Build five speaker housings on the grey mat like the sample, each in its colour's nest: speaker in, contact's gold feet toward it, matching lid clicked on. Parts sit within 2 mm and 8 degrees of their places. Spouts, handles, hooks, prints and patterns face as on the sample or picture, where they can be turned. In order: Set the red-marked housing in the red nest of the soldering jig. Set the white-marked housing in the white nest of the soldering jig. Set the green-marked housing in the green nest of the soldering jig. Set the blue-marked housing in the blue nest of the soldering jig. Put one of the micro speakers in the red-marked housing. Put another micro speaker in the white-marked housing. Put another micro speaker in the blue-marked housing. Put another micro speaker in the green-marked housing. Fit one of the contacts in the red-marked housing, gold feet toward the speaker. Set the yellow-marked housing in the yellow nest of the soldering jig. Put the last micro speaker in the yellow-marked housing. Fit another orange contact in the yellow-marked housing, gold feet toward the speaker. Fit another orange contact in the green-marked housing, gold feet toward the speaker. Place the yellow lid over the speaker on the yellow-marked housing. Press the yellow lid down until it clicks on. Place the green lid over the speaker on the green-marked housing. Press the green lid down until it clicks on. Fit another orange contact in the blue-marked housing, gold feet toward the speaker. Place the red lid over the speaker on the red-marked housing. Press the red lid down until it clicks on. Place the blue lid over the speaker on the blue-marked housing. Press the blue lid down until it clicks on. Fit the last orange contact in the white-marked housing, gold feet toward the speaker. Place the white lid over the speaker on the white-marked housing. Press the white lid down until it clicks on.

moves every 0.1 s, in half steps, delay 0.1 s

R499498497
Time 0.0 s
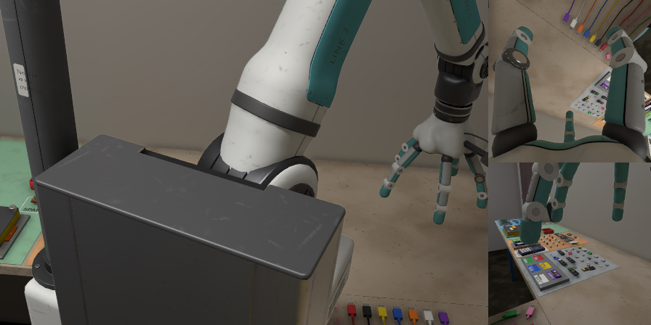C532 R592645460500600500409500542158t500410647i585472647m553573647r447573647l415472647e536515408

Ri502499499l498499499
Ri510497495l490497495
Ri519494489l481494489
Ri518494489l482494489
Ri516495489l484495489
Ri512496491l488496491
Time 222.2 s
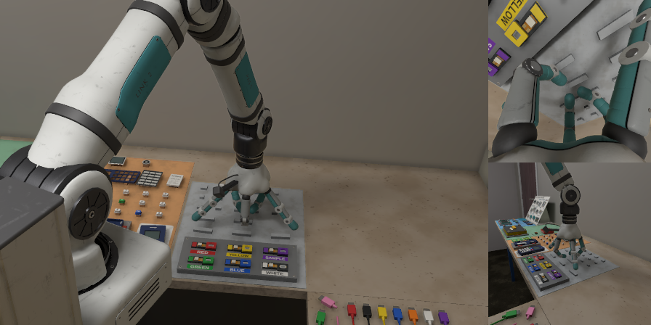C532 R508701508500600500508500600025t500479633i613463629m512517633r488517632l389464631e479556452

R462498597502502501500
R463498595
R463498595
R469498582
R477498559
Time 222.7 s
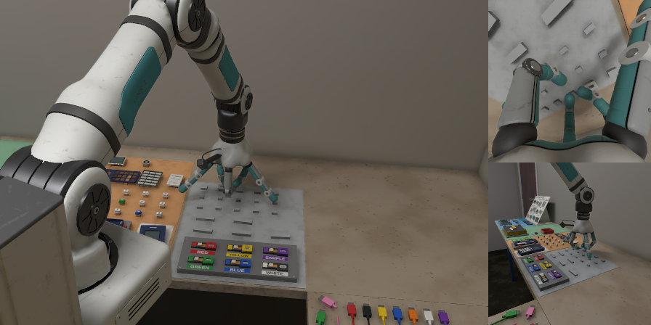C532 R498701535500600499509501600025t500479633i613463629m512517633r488517632l389464631e473568463

R487498532
hold
hold
hold
R501498498
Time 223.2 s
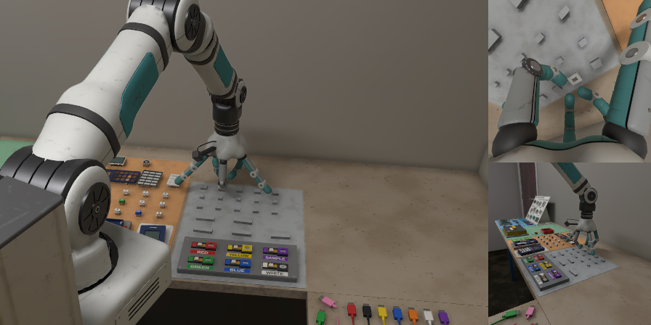C532 R495701541500600500509500600025t500479633i613463629m512517633r488517632l389464631e470573467

hold
hold
hold
R501498498500502500500
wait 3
R494506506
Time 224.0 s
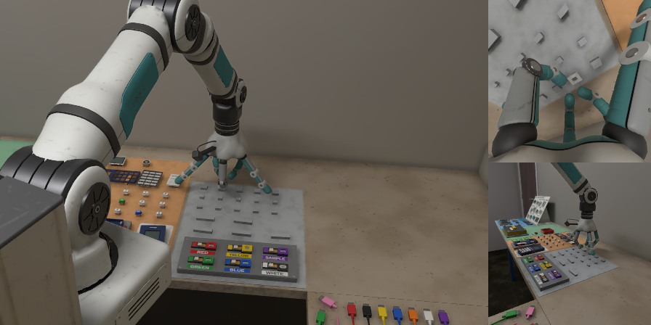C532 R496701541500600500510500599025t500479633i613463629m512517633r488517632l389464631e471573467

R490516512
R492518509
R498514503
R501512498
R502510497
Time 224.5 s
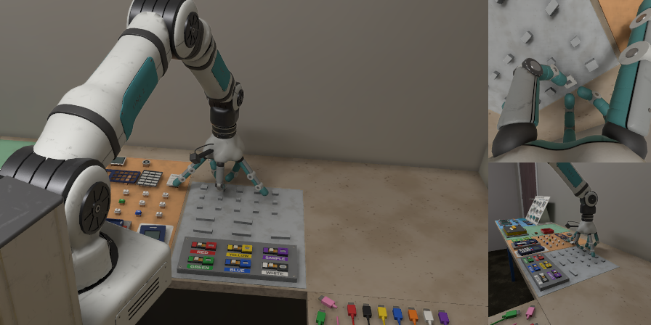C532 R494705544500600500510500599025t500479633i613463629m512517633r488517632l389464631e470577469

hold
R499500497
hold
hold
Rt500502500m499499500r501499500l498499498
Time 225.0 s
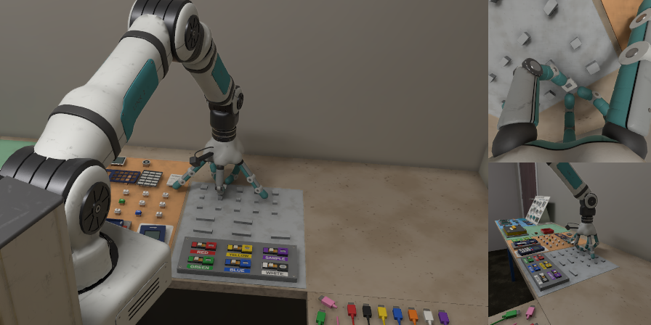C532 R494707543500600500510500599025t500479633i613463629m512517633r488517632l389464631e470578469

Rt500505500m497496500r503496500
Rt500505500
Rt500505500m497496500r503496500
Rt500501499m499499499r501499499
Rt500502498i499501501l501500501
Ri497501502l502501502
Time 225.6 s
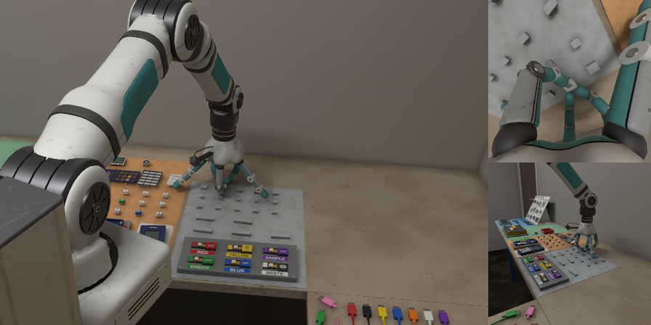C532 R494706543500600500510500599019t500483634i613463629m511514634r489514634l388463630e470578469

Rt500501499i497501503l503501502
Ri496501503m498498498l502501502
Ri496502504
Ri497501502l503501503
R501496498i498501502l501500501
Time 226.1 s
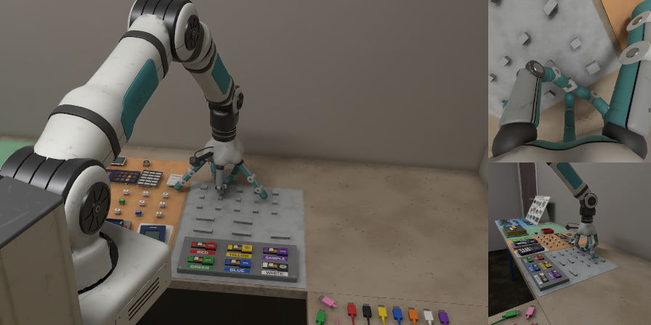C532 R494707543500600500510500599019t500483633i608465633m511515633r489515633l390464632e470578469

R501490498
R503480495
R509472479i500500499m499499499
R519468460500498500500
R532476432
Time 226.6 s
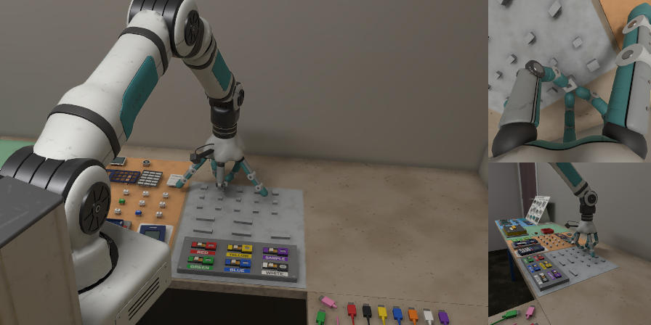C532 R495703542500600500510500599019t500483633i606466635m510514633r489515633l391465633e470575468

R544490409i500500501
R549498398500498500500
R550498397
R547498397500498500500i499500500
R547500397i502499498m500498499r501498499
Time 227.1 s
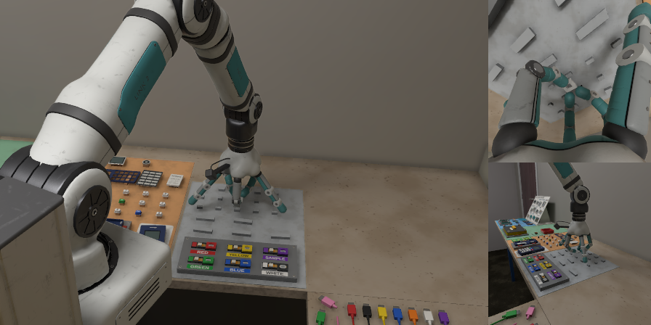C532 R506701519500600500508500600019t500483633i606466635m510514633r489515633l391465633e477561458

R549502398i501500499
R549502398i499500500
R549502398500498500500
R549502398
R547506397498498499500
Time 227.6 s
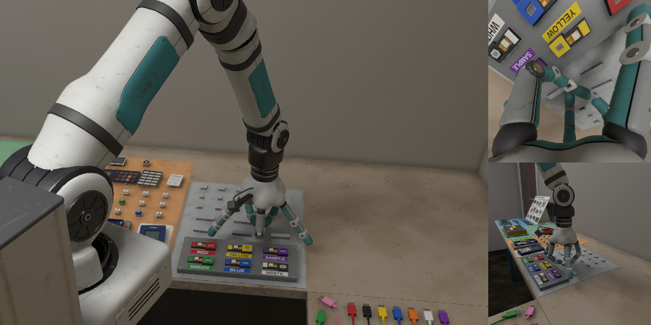C532 R518701491500600501507499600019t500483633i605466635m511514633r490514633l391465633e486553446

R546506403
R535504423
R524502449
R512500474
hold
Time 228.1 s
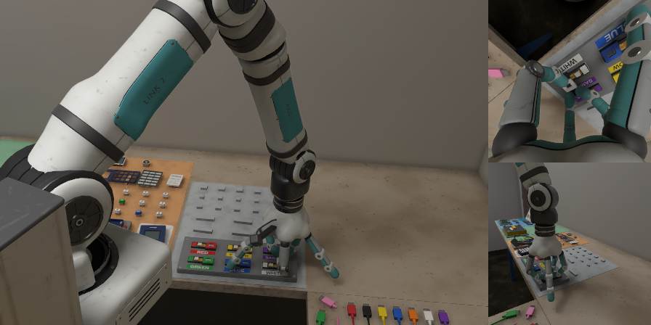C532 R529703469500600501506499600019t500483633i605466635m511514633r490514633l391465633e493551436

R498498499500498500500
hold
hold
hold
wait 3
R498500499500498500500i501500500m499500500r500498499
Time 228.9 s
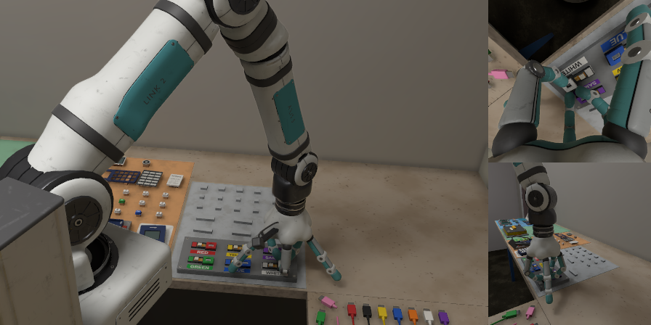C532 R529703468500600500506500600019t500483633i605466635m511514633r490514633l391465633e494550435

R498502499500494500500
R498504499
R501504498
hold
hold
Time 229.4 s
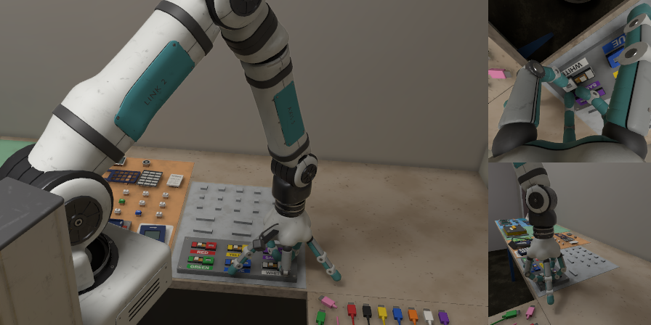C532 R529704468500600500503500600019t500483633i606466635m511515633r489514633l391465633e494551436

hold
Rr501500499
Rt500499500r501500500
Rm500501500r500501500
Rm501501500r499501500
Rt500498500m501502500
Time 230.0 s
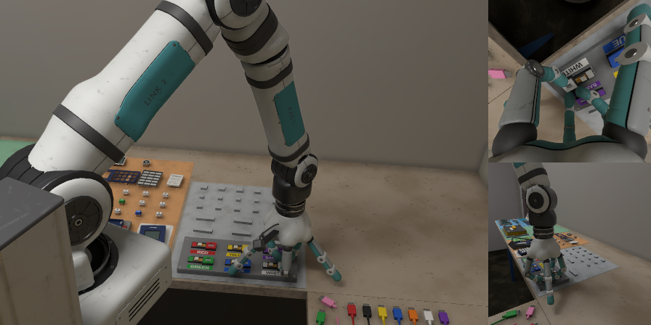C532 R529704468500600500503500600020t500482633i606466635m510515633r489514633l391465633e494551436

Rt500497500i503499497m502502500r498502500l498499498
R498498499i505498496r499502500l497499497
Ri506498495l497499497
Rl497499497
Ri502500498l496499496
Rm500500499
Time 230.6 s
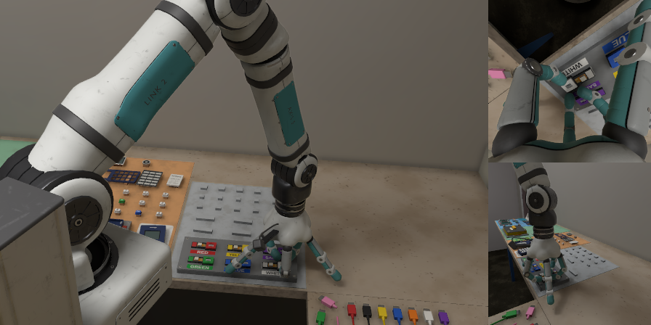C532 R529704468500600500503500600026t500479633i611464631m512517633r488516633l391464632e494551436

Ri503499497
Rl497499498
R499496497
R499492497l497499497
R498490499
hold
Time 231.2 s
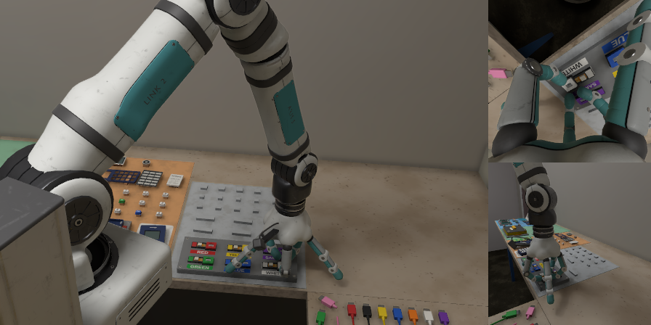C532 R529703468500600500503500600025t500479633i612464630m512517632r488517633l388463630e494551435

hold
hold
R502498494t500504500i501500499m498498500r502497500
R503498492t500505500m497496500r503496500
R502498494t500505500r503496500
Rt500505500m497496500r503496500
